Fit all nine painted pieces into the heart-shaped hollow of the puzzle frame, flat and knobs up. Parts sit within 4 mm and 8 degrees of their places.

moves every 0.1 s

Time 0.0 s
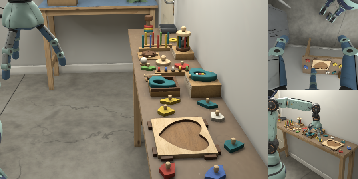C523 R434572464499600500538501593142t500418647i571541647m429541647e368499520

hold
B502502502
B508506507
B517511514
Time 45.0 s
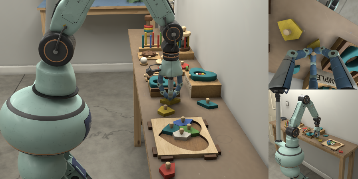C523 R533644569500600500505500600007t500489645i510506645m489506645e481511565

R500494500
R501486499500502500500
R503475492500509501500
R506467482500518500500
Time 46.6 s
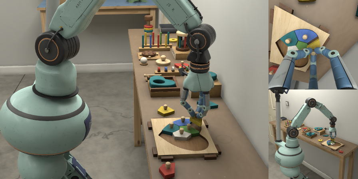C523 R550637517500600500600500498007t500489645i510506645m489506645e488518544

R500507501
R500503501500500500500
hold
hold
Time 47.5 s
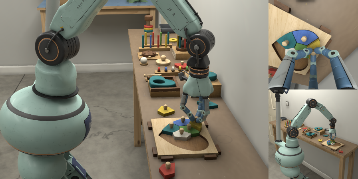C523 R550640517500600500600500498007t500489645i510506645m489506645e490520544

R499502500
R499501500
R499502500
R499503500
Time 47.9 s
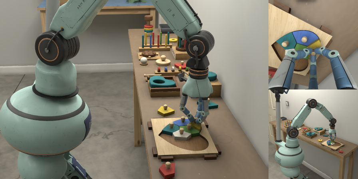C523 R549641517500600500600500498007t500489645i510506644m489506645e490520544

R500504500
R501504500
R501504500
hold
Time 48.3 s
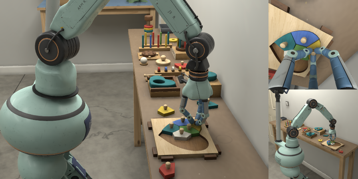C523 R550643517500600500600500498007t500489645i510506644m489506645e491521544

hold
Rt500519488i475487481m526485480
Rt500509496i488493493m513493493
Rt500499500i501500500m499500500
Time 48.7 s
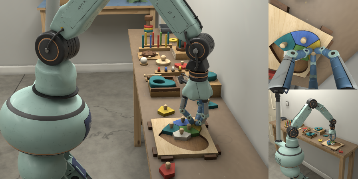C523 R550643517500600500600500498008t500489645i510506645m489506645e491521544

Rt500498500i502501500m498501500
Rt500496500i503502500m496502500
R500501500t500493500i505503500m495503500
Rt500493501i506504501m495503501
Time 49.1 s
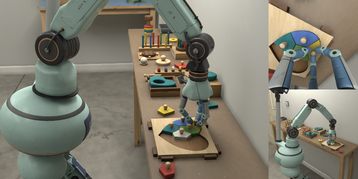C523 R550643517500600500600500498017t500484645i514508645m485508645e491521543

Ri505503501
hold
hold
R499490501
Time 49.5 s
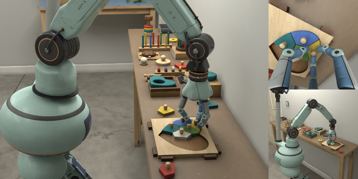C523 R550643517500600500600500498026t500479646i518511646m482510646e491521543

R497480504t500499500
R490470514500497500500
R481467526500495500500
R470478539500494500500
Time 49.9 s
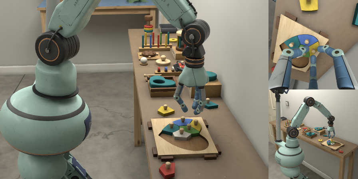C523 R545632523500600500600500502026t500478646i518511646m482510646e482513549

R463492549500492500500
R462499550500492501500
R465500546500493501500
R476500533501495501500
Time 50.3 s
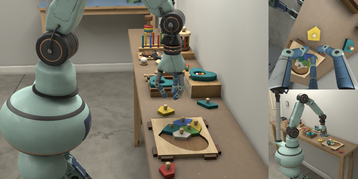C523 R530630544501600499599500513026t500478646i518511646m482510646e469505558

R487501518501496501500
R495501507
hold
hold
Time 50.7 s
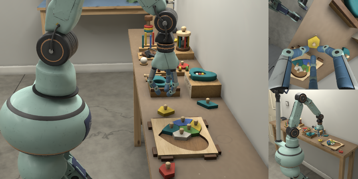C523 R526630549500600500599500516026t500478646i518511646m482510646e466504559

hold
R501508499
R502517499
R502523500
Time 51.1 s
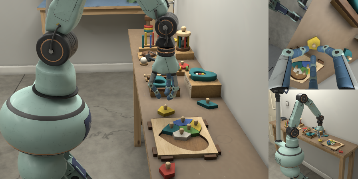C523 R527634549500600500599500516026t500478646i518511646m482510646e469505559

R502524500t500501500
R501521500t500506498i493496497m508495497
R500517500t500504500i497498500m504498500
R500511500t500503501i498499501m503498501
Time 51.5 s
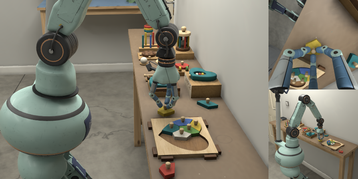C523 R527643549500600500599500516018t500483646i515509645m486508646e477509558

R500506500t500502501i499499502
Rt500501500i500499500m501499500
Rt500509495i489493494m512493493
Rt500504500i496498500m504498500
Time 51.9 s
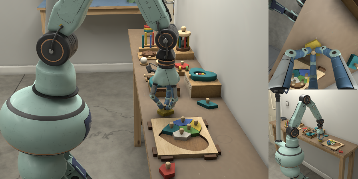C523 R527644549500600500599500516010t500487645i512506645m490506645e478510558

Rt500498501i502502501m498501501
Rt500507497i491495495m510495495
Rt500517490i478488485m522488484
Rt500523485i472484477m528484476
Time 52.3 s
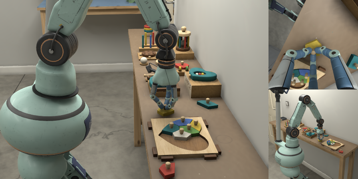C523 R527644549500600500599500516008t500488645i511506645m491505645e478510558

Rt500521486i473485478m527485477
Ri474485479m526485479
Rt500520487
hold
R500499499m526486479
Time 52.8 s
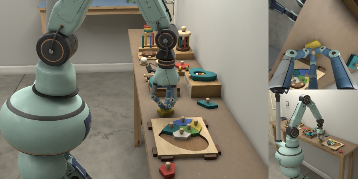C523 R527644549500600500599500516007t500488644i511506644m491505644e478510558

R500491497500502500500
R501480493500506500500
R502471479500517500500
R504467463500528500500
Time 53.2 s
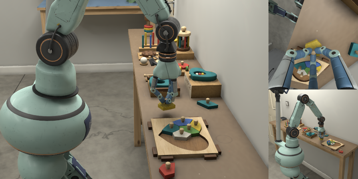C523 R528634542500600500600500498007t500488644i511506644m491505644e472507557

R506478448500534500500
R507492440500537500500
R508499437500538500500
R508500435499539500500
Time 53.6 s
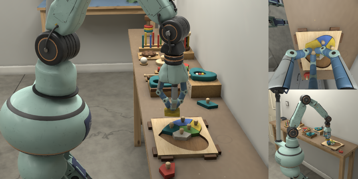C523 R531630516500600501584500446007t500488644i511506644m491505644e473508549

R507501437499538500500
R506502442499536500500
R504508456499530500500
R503515472499522500500
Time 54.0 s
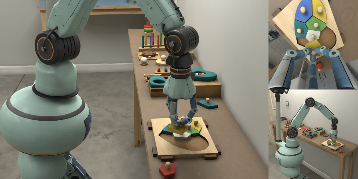C523 R533633494500600501549500413007t500488644i511506644m491505644e479514538

R502519488499511500500
R501519496499504500500
R500512500
hold
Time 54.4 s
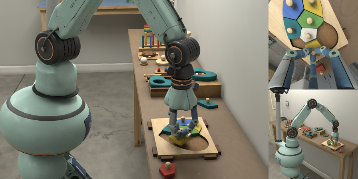C523 R533639492500600500542500409007t500488644i511506644m491505644e483518534

hold
hold
R500501500
R499504499
R499505499
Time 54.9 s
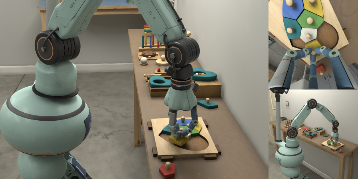C523 R533639492500600500543500410007t500488644i511506644m491505644e483518534

R500504500
R501503501
R501502501
R501501501
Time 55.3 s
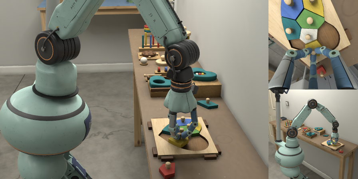C523 R533641492500600500543500410007t500488644i511506644m491505644e483518533

R501502500
R500503500
R500504500
R499505500
